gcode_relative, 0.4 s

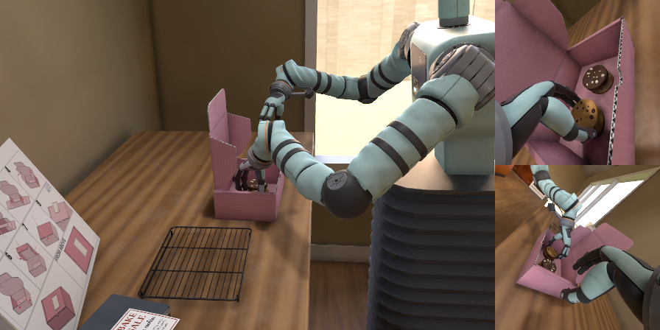R 466 -178 945, 14 34 -93, 35 86 37, 40, tips 13 13 105, 18 65 106, 3 66 105. L 494 38 841, 0 0 -100, -74 67 0, 53, tips 12 -7 104, 18 -72 106, 3 -72 105. Base. Camera 327 1194 1378, 14 -92 -37, -99 -14 -3

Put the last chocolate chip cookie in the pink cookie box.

T1 G91 G1 X0.0 Y0.0 Z0.0 A0.0 B0.0 C0.0 S40.1
T2 G91 G1 X0.8 Y1.1 Z-0.9 A0.0 B0.0 C0.0 S37.9
